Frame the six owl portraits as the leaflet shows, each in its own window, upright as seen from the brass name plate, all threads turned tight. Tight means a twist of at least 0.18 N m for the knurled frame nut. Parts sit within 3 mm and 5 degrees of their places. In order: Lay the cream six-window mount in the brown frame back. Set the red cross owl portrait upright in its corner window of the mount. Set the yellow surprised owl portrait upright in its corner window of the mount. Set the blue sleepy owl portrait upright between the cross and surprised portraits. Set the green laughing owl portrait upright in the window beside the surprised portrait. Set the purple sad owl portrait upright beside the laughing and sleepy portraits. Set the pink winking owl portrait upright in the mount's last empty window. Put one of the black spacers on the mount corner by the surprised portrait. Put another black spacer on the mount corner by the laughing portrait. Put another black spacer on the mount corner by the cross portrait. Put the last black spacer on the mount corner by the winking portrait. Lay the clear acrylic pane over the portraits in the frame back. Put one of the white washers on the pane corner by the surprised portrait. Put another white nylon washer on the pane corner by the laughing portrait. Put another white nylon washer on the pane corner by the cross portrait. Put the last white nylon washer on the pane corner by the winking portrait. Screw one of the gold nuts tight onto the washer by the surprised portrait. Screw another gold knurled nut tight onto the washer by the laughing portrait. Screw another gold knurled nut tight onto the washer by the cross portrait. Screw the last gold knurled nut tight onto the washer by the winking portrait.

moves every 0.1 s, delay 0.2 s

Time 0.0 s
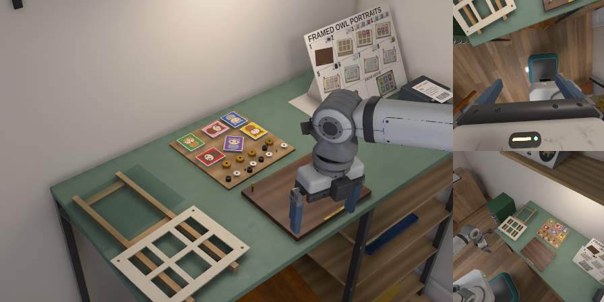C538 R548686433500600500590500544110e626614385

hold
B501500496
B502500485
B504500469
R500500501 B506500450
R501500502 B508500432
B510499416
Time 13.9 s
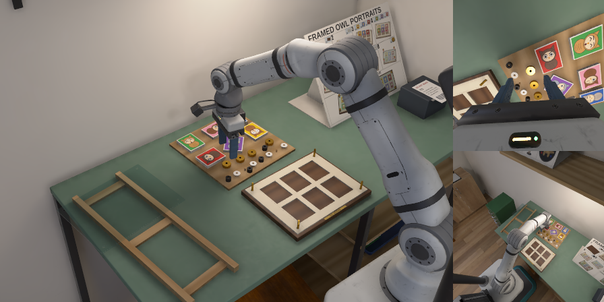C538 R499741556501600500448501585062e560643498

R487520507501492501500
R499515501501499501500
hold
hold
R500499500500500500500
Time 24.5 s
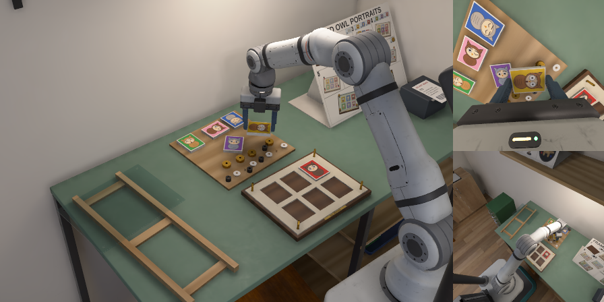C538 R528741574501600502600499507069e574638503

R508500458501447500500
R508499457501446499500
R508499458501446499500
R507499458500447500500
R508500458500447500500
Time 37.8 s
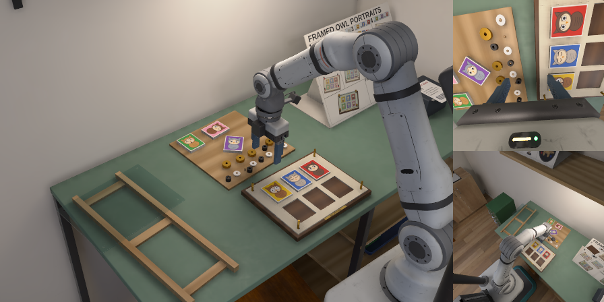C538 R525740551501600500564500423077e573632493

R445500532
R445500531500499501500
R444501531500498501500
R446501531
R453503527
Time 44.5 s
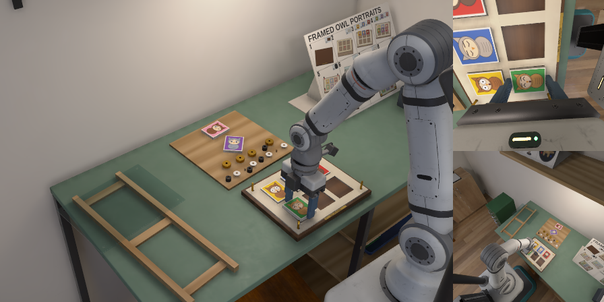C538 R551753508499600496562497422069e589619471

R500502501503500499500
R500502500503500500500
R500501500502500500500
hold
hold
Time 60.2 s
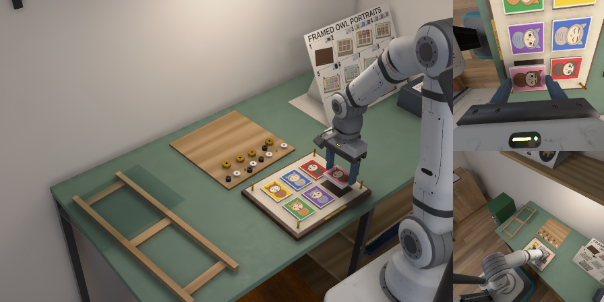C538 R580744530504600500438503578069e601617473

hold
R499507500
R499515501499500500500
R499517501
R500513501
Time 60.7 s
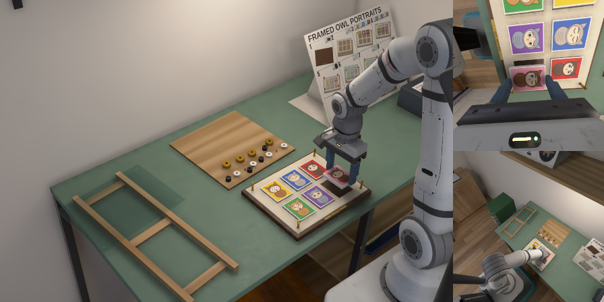C538 R580746530504600499438503578069e600618476

R501509499
R500506499
R500504500
R499502500
R498501500
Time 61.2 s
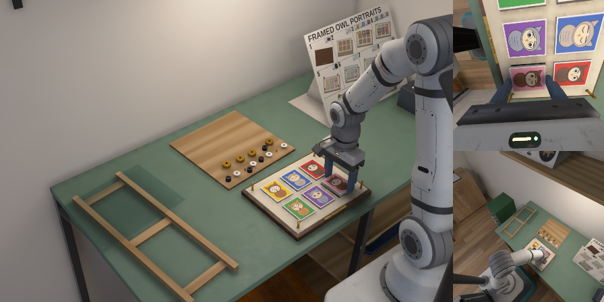C538 R580752530504600499438504578069e599619480

R496501500
R496502500500500501500
R498502501500500503500
R500502501500500504500
R500502501500500503500
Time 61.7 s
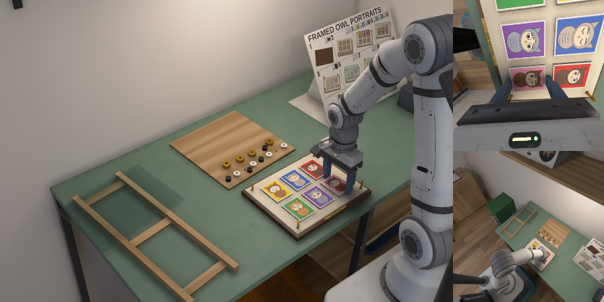C538 R579753530504600499438503578069e598619480

hold
hold
R500500501500500501510
R500500501500500501508
hold
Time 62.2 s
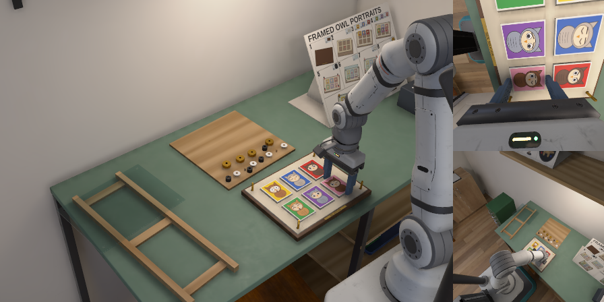C538 R579753530500600499438501578069e599619480

hold
R500498500
R500485500
R496471500500500500460
R479468501500500500460
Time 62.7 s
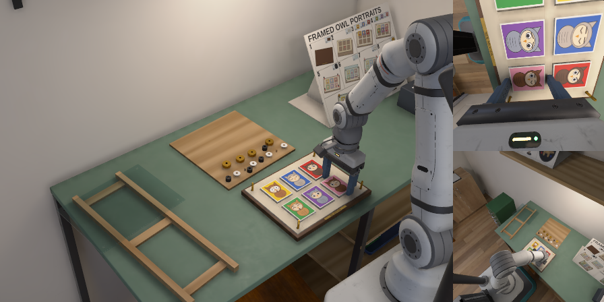C538 R579753531499600499438501578077e600619479

R459475504500499500460
R444487506500499499463
R438495506500499500500
R436499506500499500500
R435501506500499501500
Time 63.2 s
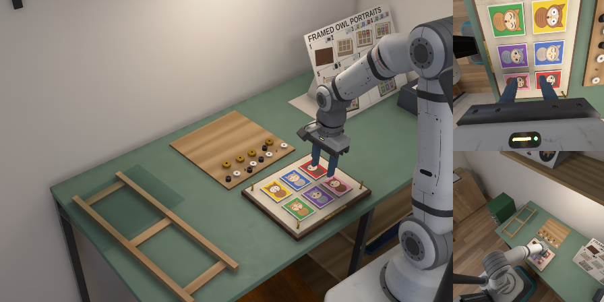C538 R562741533500600499437501578036e594619476

R435501506500498501500
R435501506
R436500506
R437502506500499500500
R443505506
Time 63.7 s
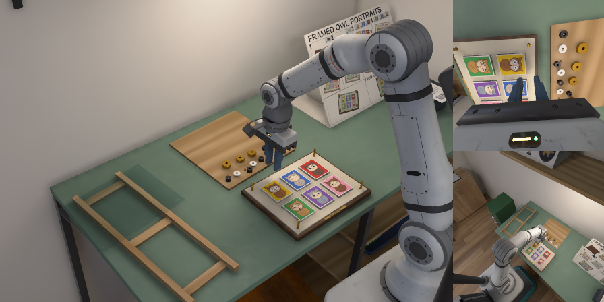C538 R532740536500600500435501576022e581625482

R452511505501499501500
R471517503
R489520501
R500513501
R502505500
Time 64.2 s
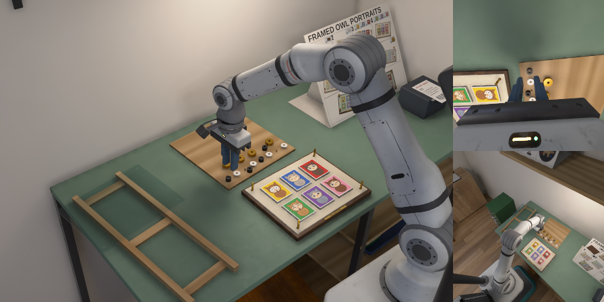C538 R505746539501600500434500575022e563636489

hold
hold
R500509500
R500517500
R500520500
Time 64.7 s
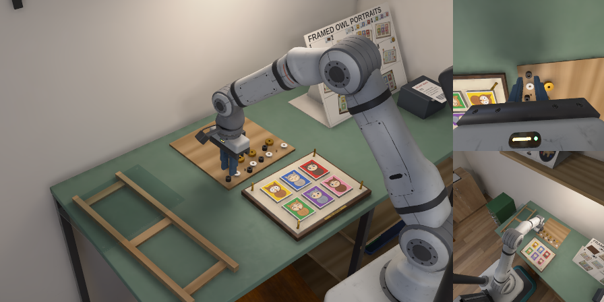C538 R505748539500600500434499575022e563636490

R500515500
R500509499
hold
R500501500
R500500500500500500485
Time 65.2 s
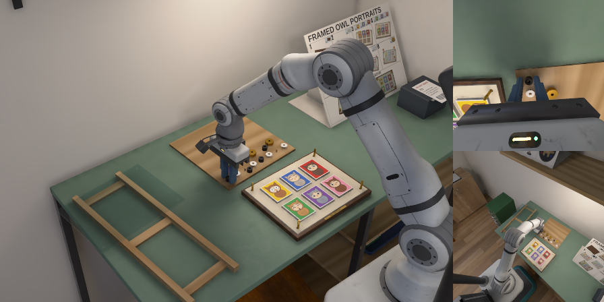C538 R505756539500600500434500575022e560639492

hold
hold
hold
hold
hold
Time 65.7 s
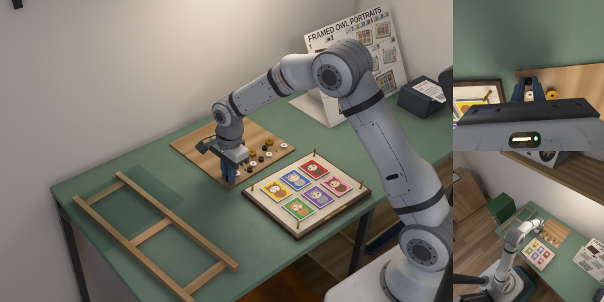C538 R505756539500600500434500575014e560639492

R501485500
R503470498
R512461490500501500500
R523465481500502500500
R532477474500503500500
R535492471
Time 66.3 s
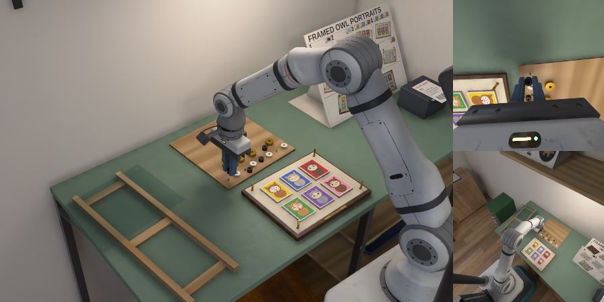C538 R508744537500600501435499576014e568631486

R527504478499502499500
R515509487
R506508495
R502503498500500500500
hold
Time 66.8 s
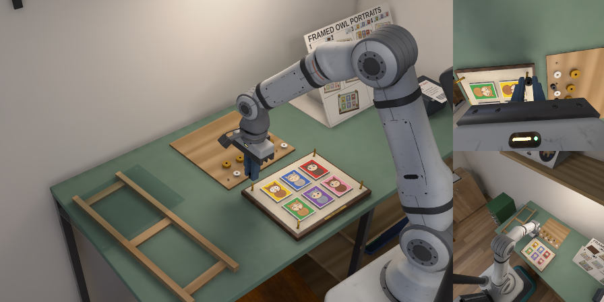C538 R521743526500600500438500578014e575625479

hold
R500505502
R501510502
R501510502
R501506501
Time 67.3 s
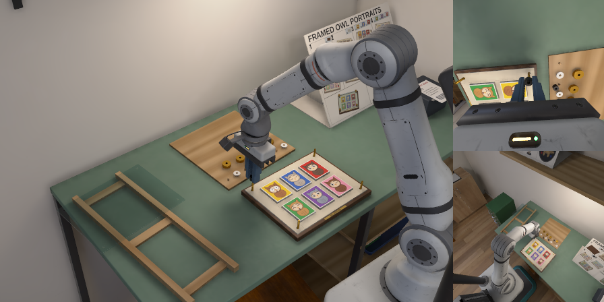C538 R521744526500600500438500578014e575626480

R501504500
R500504499
R500504500
hold
hold
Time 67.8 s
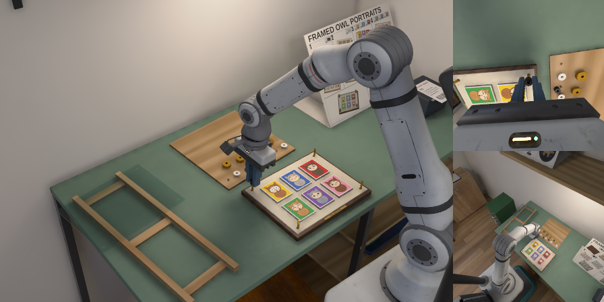C538 R521747526500600500438500578014e574627481

hold
R500505500
R500510500
R500512500
R500510500
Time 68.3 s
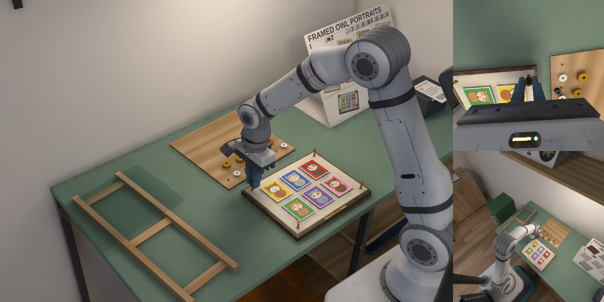C538 R521750526500600500438500578014e573628482

R500506500
R500503500500500500510
R500501500500500500508
hold
hold
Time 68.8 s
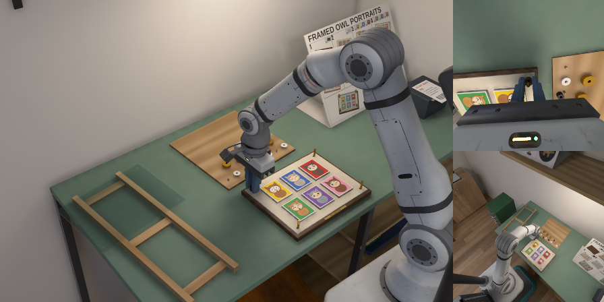C538 R521753526500600500438500578021e571629483

R500497500
R500484500
R501470504
R505469522
R509477542500499500500
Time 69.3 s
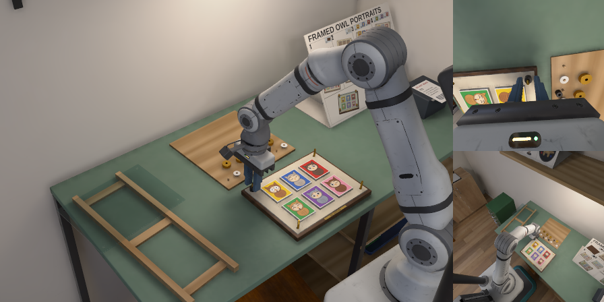C538 R521747527500600500438500578022e574627481

R512489558500497500500
R513497561500497500500
R513504556500498500500
R510510548500498500500
R506517529
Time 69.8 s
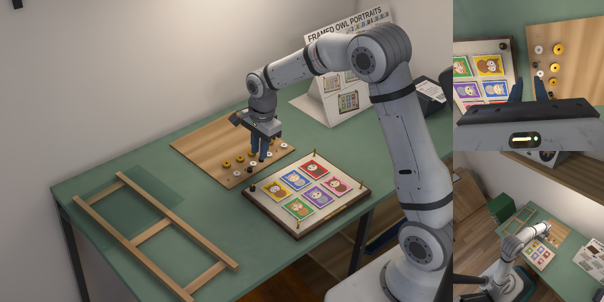C538 R528741553500600500435500576022e576631493

R502520511
R500514501
hold
hold
hold
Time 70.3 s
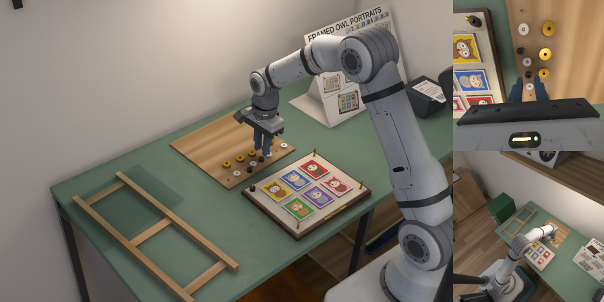C538 R529748561500600500434500575022e574636500

R500509499
R500517499
R500520499
R500515500
R500509500
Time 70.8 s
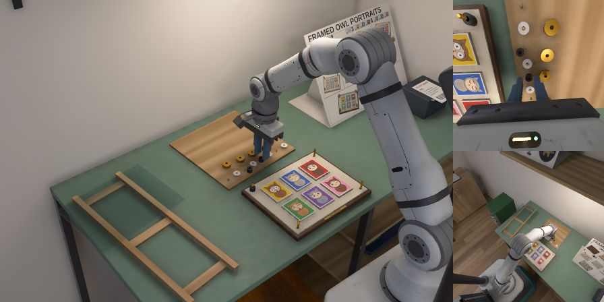C538 R529753561500600500434500575022e573637501

R500504500
hold
hold
R500499500500500500484
hold
hold
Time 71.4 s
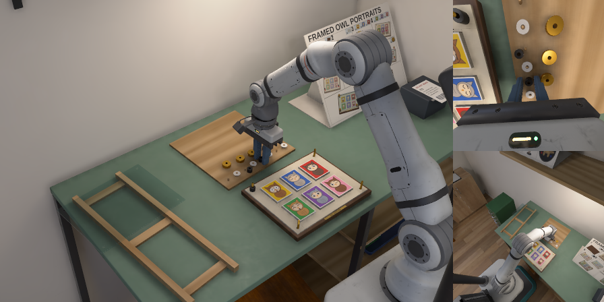C538 R529756560500600500434500575022e572639503

hold
hold
hold
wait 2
R500485500
R501471498
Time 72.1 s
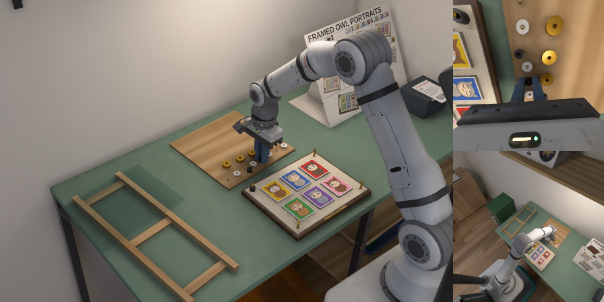C538 R529756560500600500434500575014e572639503

R505462486
R509464471
R513476455500501500500
R516491445
R518500441500502499500
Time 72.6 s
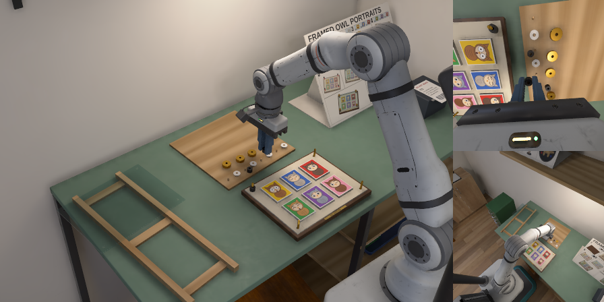C538 R532741550499600500434499576014e579628490

R518500441
R518500441499501500500
R518500441499501500500
R518500441
R518500442499501500500
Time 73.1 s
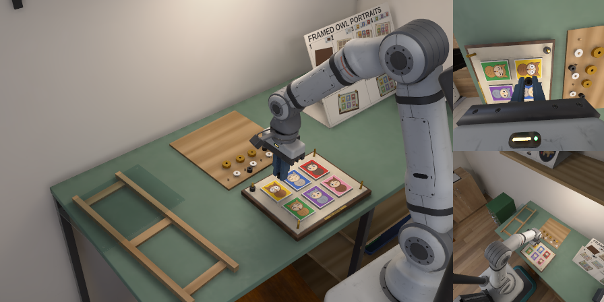C538 R541741519500600501436499577014e589619471

R517500446499502500500
R515500453
R510504467
R505508481
R501507493
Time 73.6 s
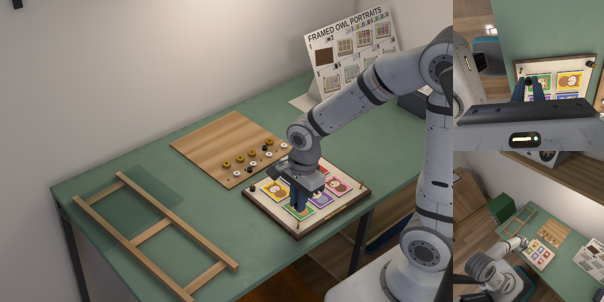C538 R548741493500600501438499578014e600615457

R500503498
hold
hold
R500505501
R500509501
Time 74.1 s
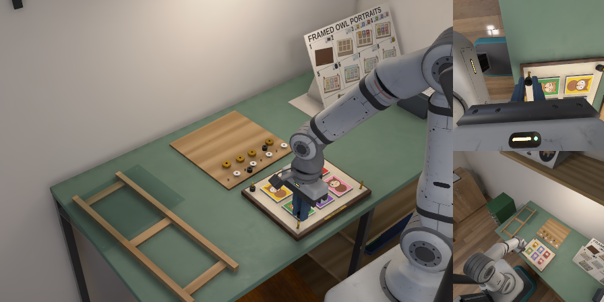C538 R549743491500600500438500578014e599615457

R500509500
R499506500
R500505500
R500505500
hold
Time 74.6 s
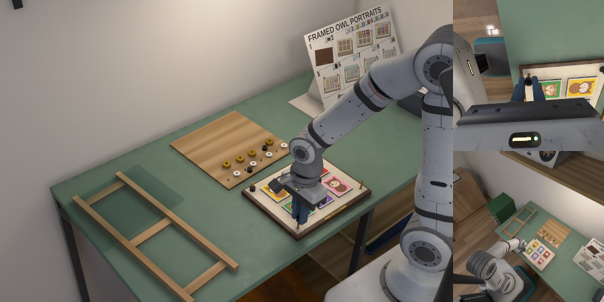C538 R549747492500600500438500578014e596615459

hold
hold
R500505500
R500511500
R500513500
R500511500
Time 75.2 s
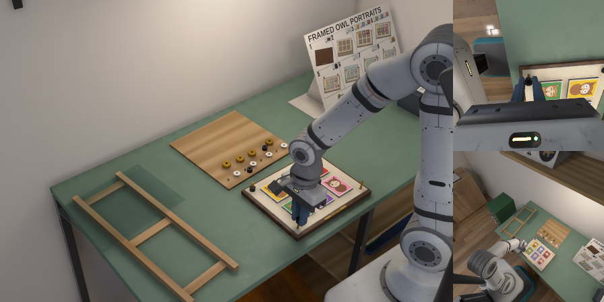C538 R549749492500600500438500578014e594616461

R500506500
R500503500500500500510
R500500501500500500508
hold
hold
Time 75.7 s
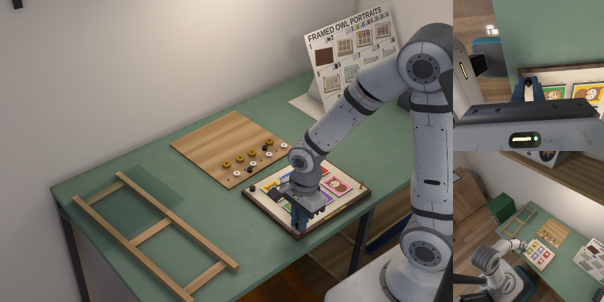C538 R549753492500600500438500578015e591617463

R500497500
R500484500
R499470504500504500500
R496469521500520500500
R491477540500537500500
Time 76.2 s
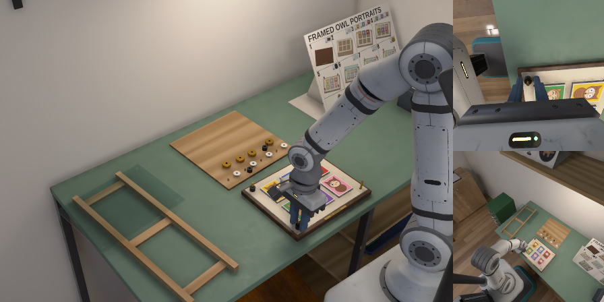C538 R549749492500600500438500579022e596615459

R488489554500547500500
R487497558500551500500
R488500558500553500500
R487501559500553500500
R487500558500553499500
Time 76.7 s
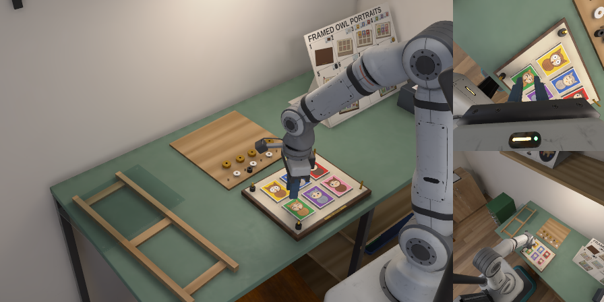C538 R544740515500600500506500600022e591618470

R488500558501553499500
R488500558501552500500
R487500558501552500500
R487500558500553500500
R487501558500553500500
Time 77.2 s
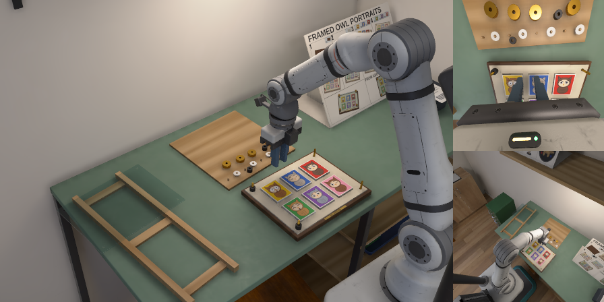C538 R538740545500600500585500553022e582627489

R489505554501549500500
R490510546501542500500
R493516528501526501500
R497520511501511501500
R500513501
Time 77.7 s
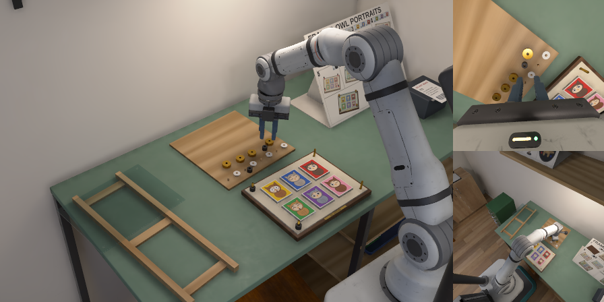C538 R533742571501600499597499477022e576637503

hold
R500500500
hold
R500501499
R500509499
